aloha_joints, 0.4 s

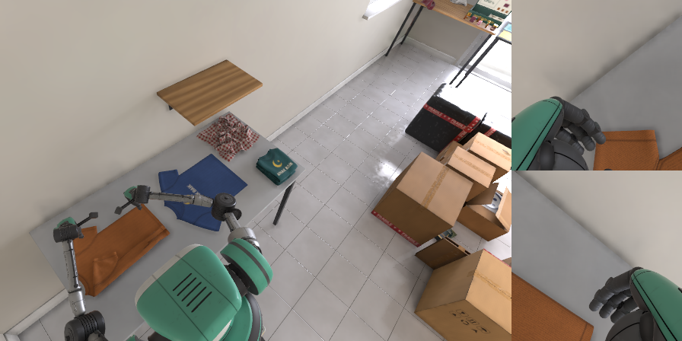R joints 81 28 -61 84 42 -79 46, 668 -100 79, 0 0 -100, 100 2 0, 38, tips 15 20 124, 21 74 126, 4 74 125, -12 74 121, -27 76 109. L joints 70 16 -35 69 24 -79 26, 720 144 68, 0 0 -100, -100 -1 0, 29, tips 15 -25 125, 21 -68 126, 4 -69 125, -12 -69 122, -28 -71 109. Torso joints 163. Base. Camera -55 48 1225, 33 -50 -80, -73 -67 11
[1.230, 0.271, -0.609, 1.210, 0.420, -1.380, 0.451, 0.30, 0.015, -0.025, 0.125, 0.021, -0.068, 0.126, 0.004, -0.069, 0.125, -0.012, -0.069, 0.122, -0.028, -0.071, 0.109, 1.411, 0.496, -1.068, 1.468, 0.727, -1.371, 0.808, 0.40, 0.015, 0.020, 0.124, 0.021, 0.074, 0.126, 0.004, 0.074, 0.125, -0.012, 0.074, 0.121, -0.027, 0.076, 0.109, 0.163, 0.000, 0.000, 0.000]

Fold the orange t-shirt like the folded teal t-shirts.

[1.299, 0.191, -0.620, 0.960, 0.407, -1.237, 0.397, 0.30, 0.015, -0.025, 0.125, 0.021, -0.069, 0.126, 0.004, -0.068, 0.124, -0.012, -0.069, 0.122, -0.027, -0.071, 0.109, 1.359, 0.489, -1.084, 1.421, 0.685, -1.288, 0.802, 0.29, 0.016, 0.030, 0.123, 0.021, 0.067, 0.125, 0.004, 0.070, 0.125, -0.012, 0.070, 0.121, -0.028, 0.071, 0.109, 0.163, 0.000, 0.000, 0.000]
